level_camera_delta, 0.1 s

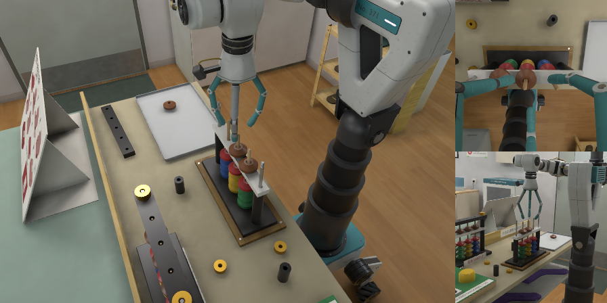R 20 524 596, 0 100 1, 8 -1 100, 60, tips 0 -36 199, 32 18 200, -32 18 200. Base. Camera 765, 0 71 70, 100 0 0

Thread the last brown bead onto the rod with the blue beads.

R470472552500500500502t500498501i501500500m499500500 B500500500
